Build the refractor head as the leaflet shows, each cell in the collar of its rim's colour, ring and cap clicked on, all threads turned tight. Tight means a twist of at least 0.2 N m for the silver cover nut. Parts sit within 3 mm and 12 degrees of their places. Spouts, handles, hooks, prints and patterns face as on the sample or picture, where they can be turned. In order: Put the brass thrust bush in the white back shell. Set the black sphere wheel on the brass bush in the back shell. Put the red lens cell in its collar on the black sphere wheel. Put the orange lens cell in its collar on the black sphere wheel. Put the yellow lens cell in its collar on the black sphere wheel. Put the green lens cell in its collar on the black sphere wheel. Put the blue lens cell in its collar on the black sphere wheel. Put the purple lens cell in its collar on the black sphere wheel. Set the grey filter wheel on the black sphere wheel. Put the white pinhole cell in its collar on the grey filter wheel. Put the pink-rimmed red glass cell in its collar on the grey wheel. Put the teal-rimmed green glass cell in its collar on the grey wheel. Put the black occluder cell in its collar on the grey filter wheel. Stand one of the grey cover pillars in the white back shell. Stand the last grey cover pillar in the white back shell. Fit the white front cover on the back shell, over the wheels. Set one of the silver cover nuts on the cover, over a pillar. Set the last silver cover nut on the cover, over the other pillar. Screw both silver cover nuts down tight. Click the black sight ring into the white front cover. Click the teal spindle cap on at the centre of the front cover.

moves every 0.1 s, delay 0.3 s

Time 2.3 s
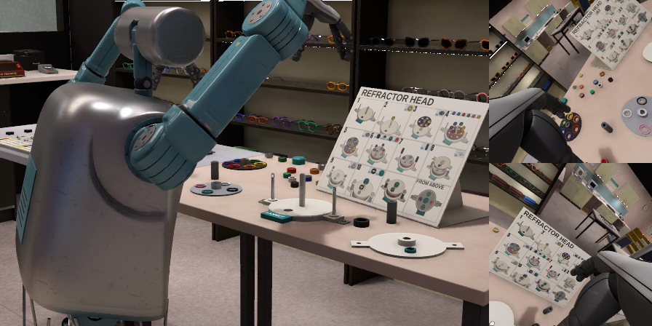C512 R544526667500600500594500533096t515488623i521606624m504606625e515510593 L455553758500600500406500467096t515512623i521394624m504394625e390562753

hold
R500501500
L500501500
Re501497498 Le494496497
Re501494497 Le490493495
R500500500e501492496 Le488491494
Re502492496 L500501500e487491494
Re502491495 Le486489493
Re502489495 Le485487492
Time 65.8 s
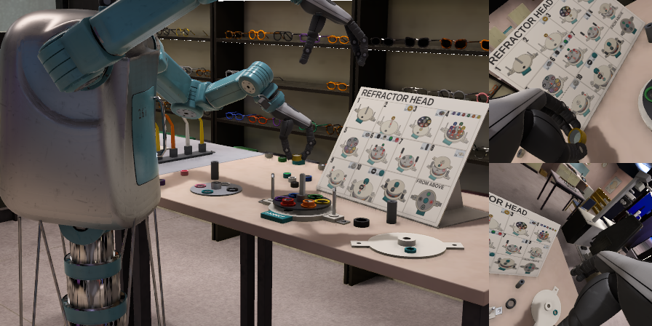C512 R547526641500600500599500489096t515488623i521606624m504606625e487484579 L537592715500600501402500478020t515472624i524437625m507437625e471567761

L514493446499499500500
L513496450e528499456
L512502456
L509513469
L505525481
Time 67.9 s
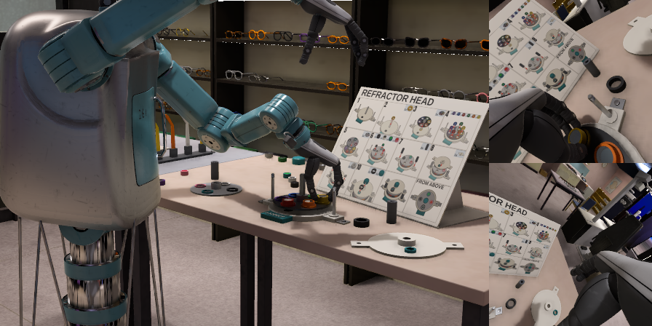C512 R547526641500600500599500489096t515488623i521606624m504606625e487484579 L547607674500600501403500475022t515473625i524436626m507436625e486578728

Lt500505500i500493500m500494500
Lt500503500m500495500
hold
hold
hold
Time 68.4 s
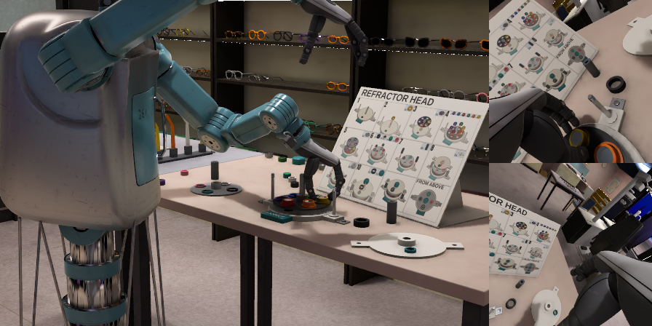C512 R547526641500600500599500489096t515488623i521606624m504606625e487484579 L547607674500600501403500475033t515478625i524430626m507430625e486578728

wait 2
L500488500
L500476500e509490500
L500464500e514486499
L499458502
L497464509
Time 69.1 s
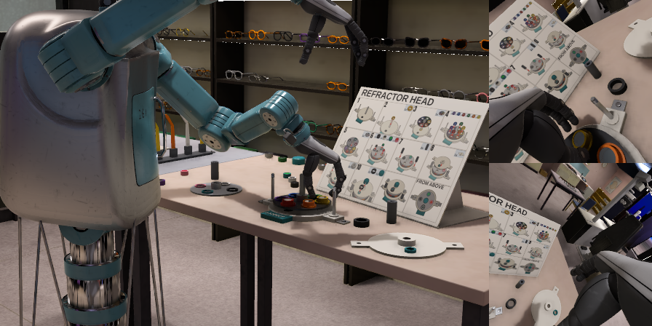C512 R547526641500600500599500489096t515488623i521606624m504606625e487484579 L547602674500600500403500475036t515479625i524428626m507428625e488576728

L494475519500499500500
L489488534
L485498546500498501500
L484504553
L484507555500498500500e468495549
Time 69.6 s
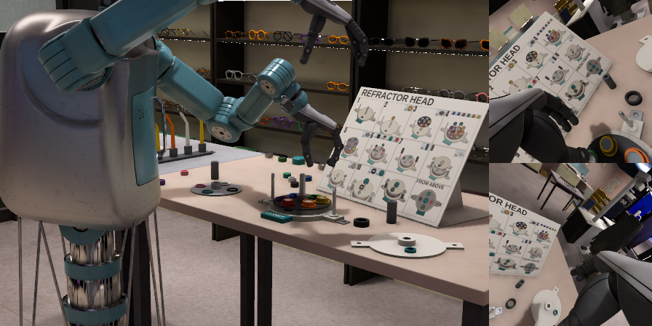C512 R547526641500600500599500489096t515488623i521606624m504606625e487484579 L545587682501600500403501475036t515479625i524428626m507428625e490572733

L485507555500498500500
L487507556500498500500
L488508557500498500500
L488508557500498500500
L489508556501498501500
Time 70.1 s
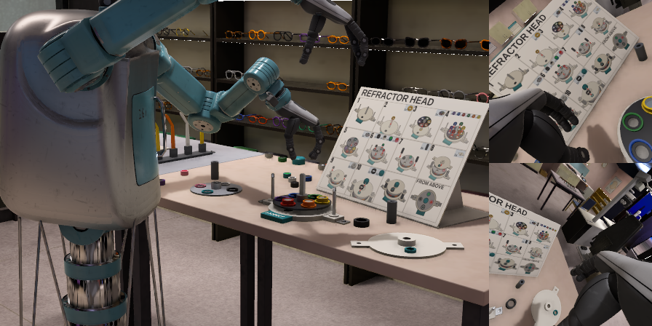C512 R547526641500600500599500489096t515488623i521606624m504606625e487484579 L537590711500600500404500471036t515479625i524428626m507428625e472569759

L491507555501498501500e462458536
L494506547500498500500
L495505538e478457521
L496505533500498500500
L497504534e481479509
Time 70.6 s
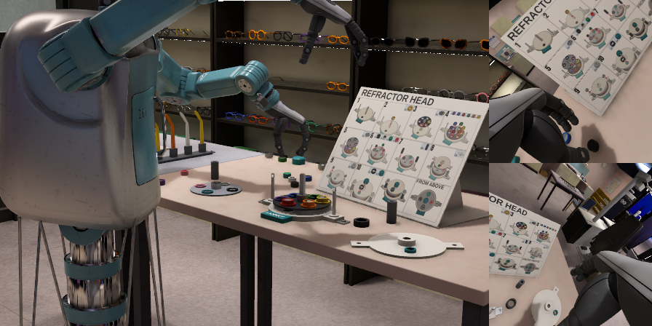C512 R547526641500600500599500489096t515488623i521606624m504606625e487484579 L532594740500600500405500468036t515479625i524428626m507428625e452550779

L497505540e474511500
L495507548500499500500e470523496
L495507555500498500500e472518496
L497507557501497500500
L498507558
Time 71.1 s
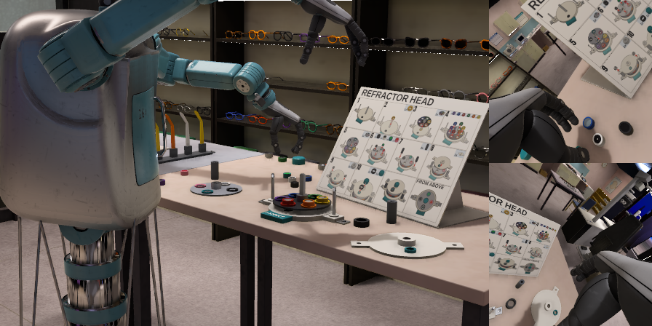C512 R547526641500600500599500489096t515488623i521606624m504606625e487484579 L530597760500600500406500466036t515479625i524428626m507428625e440545782

L500507558501498500500
L501508558501498500500
L502508557500498500500
L503507556500498500500e513488504
L504507554501498499500e516486504
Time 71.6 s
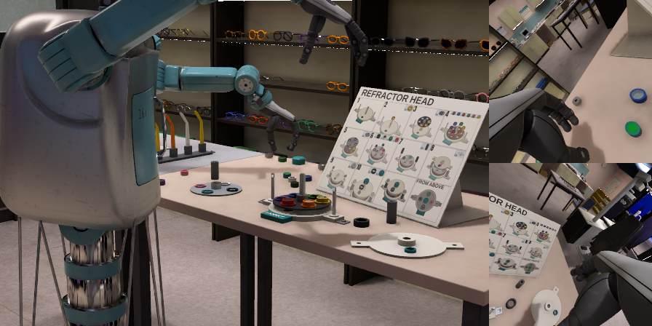C512 R547526641500600500599500489096t515488623i521606624m504606625e487484579 L530601791500600500407499463036t515479625i524428626m507428625e434548782

L504506549501498499500
L503505540501498500500
L502503528
L501502517
L501501508
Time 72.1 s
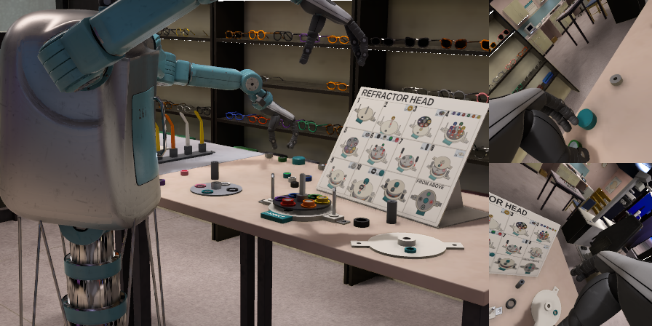C512 R547526641500600500599500489096t515488623i521606624m504606625e487484579 L532604818500600499408500460036t515479625i524428626m507428625e443542783

hold
L500500500
hold
L500502500
L499508501
L499515501
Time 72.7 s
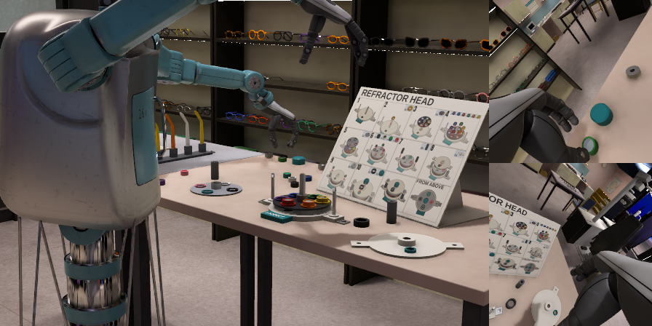C512 R547526641500600500599500489096t515488623i521606624m504606625e487484579 L532604822500600500409500460036t515479625i524428626m507428625e446542783

L499520501
L499521501t500495500i500505500m500504500
L500516501t500493500i500506500m500505500
L500510500i500507500m500505500
L500505500t500495500i499507500m500505500
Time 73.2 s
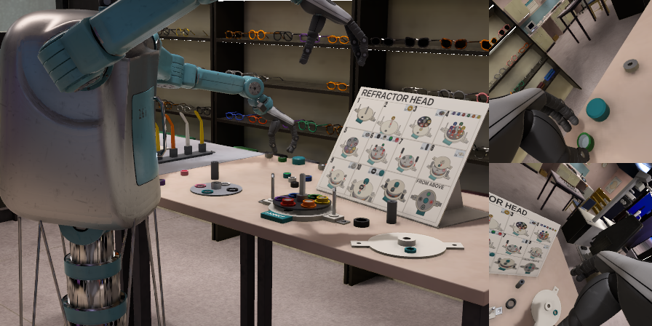C512 R547526641500600500599500489096t515488623i521606624m504606625e487484579 L531611823500600500409500460036t515479625i524428626m507428625e448547781

Lt500495500i499507500m500505500
Lt501500500i500502500m500505500
Lt500498499i500503499m500501499
Lt501494498i500505498m500502499
Lt501489497i499506498m500503498
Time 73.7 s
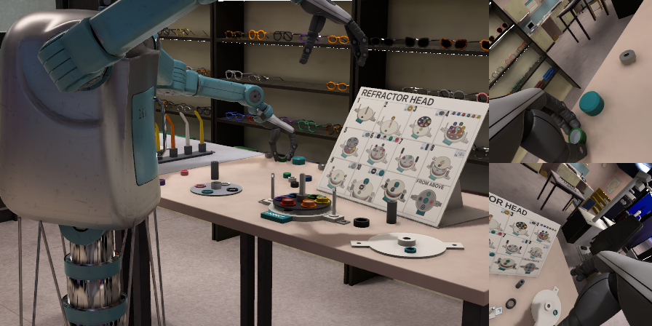C512 R547526641500600500599500489096t515488623i521606624m504606625e487484579 L532615823500600500409500460022t515472625i524436626m507435626e449549780

Lt501487497i499507498m500504498
hold
hold
Le498506497
Lt502489497m499504499e500516494
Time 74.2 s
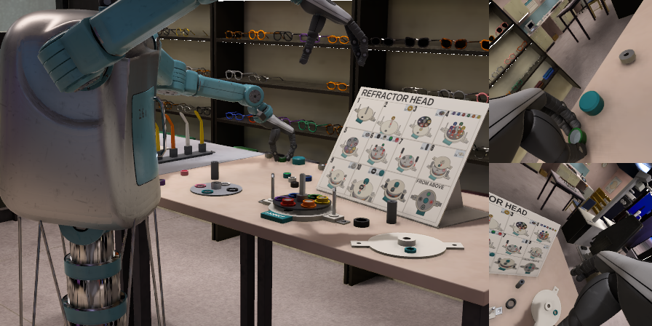C512 R547526641500600500599500489096t515488623i521606624m504606625e487484579 L532615823500600500409500460020t515472624i524437626m507436625e449549780

Le500522490
Le502522489
Le504521488
Le505517489
L500500500
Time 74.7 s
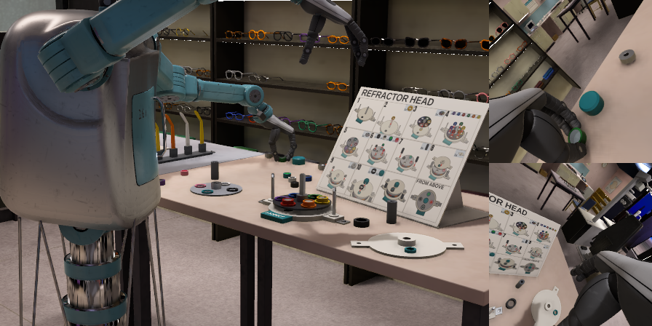C512 R547526641500600500599500489096t515488623i521606624m504606625e487484579 L531615823500600500409500460020t515471624i525437626m506436625e449557777

hold
hold
L500489500
L500478498
L501474490
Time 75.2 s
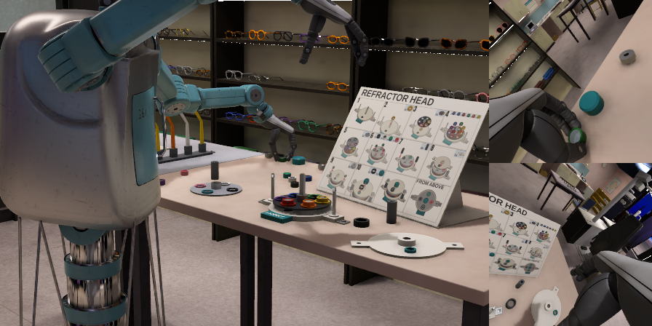C512 R547526641500600500599500489096t515488623i521606624m504606625e487484579 L531615823500600500409500460020t515471624i525437626m506436625e450561774

L502477480500501500500
L504484465500503500500
L505490453500504500500
L505493446500504500500
L506492444499504500500
